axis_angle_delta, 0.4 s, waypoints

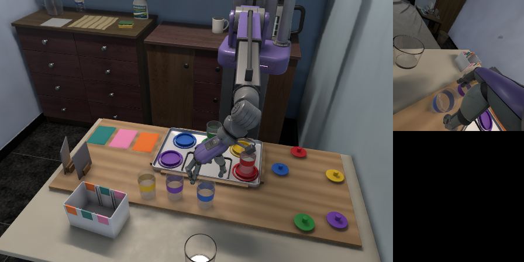R 901 32 980, -1 0 -100, 52 -85 -1, 76, tips 15 2 122, 24 93 122, 6 93 123, -9 32 79, -19 32 71. Base. Camera 1564 181 1662, -77 -22 -60, -29 96 2

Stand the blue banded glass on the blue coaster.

position: 0.5 0.1 -0.5; rotation: 0.13 -0.99 0.09 0.2; gripper: 7.7; thumb: 0.0 0.0 0.0; index: 0.0 0.1 0.0; middle: 0.0 0.0 0.0; ring: 0.0 0.0 -0.1; little: 0.0 0.0 0.0
base: 0.0 0.1 0.0
